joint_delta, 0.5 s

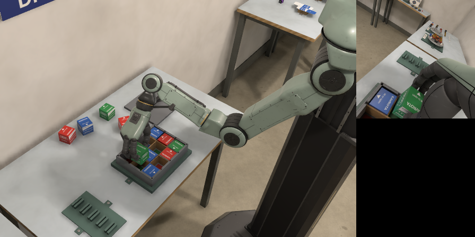R joints 62 27 84 39 -104 -64, 444 -406 122, -4 12 -99, 96 27 0, 45, tips 19 23 148, 31 87 150, 9 87 150, -13 51 67. Torso joints 699. Base. Camera 987 362 1189, -50 -53 -69, -78 62 9

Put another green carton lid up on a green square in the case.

R503487492500525486485t501510499i500495499m499496499r500499501 B500500500
